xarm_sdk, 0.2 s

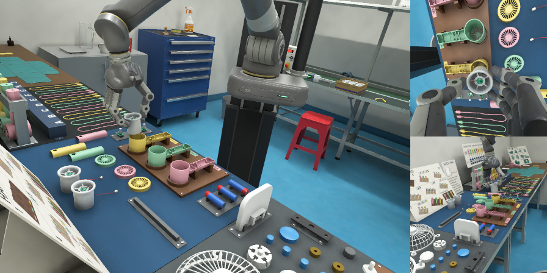R 359 -386 136, -10 18 -98, 69 -70 -20, 48, tips 0 -36 176, 30 33 178, 0 35 179, -30 33 178. Base. Camera 1206 -52 502, -90 -10 -42, -16 98 12
arm.set_servo_cartesian([358.8, -385.9, 135.7, -168.6, -2.8, 44.2])
arm.set_gripper_position(268)
arm.move_thumb(0.0, -36.4, 176.0)
arm.move_index(30.3, 33.2, 178.3)
arm.move_middle(0.0, 34.9, 178.5)
arm.move_ring(-30.3, 33.0, 177.9)
base.move(0.0, 0.0, 0.0)

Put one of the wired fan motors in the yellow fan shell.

arm.set_servo_cartesian([358.3, -384.9, 132.5, -169.2, -2.7, 44.2])
arm.set_gripper_position(246)
arm.move_thumb(0.0, -34.2, 175.2)
arm.move_index(30.3, 33.2, 178.4)
arm.move_middle(0.0, 32.4, 178.1)
arm.move_ring(-30.3, 32.8, 177.8)
base.move(0.2, 0.0, 0.0)
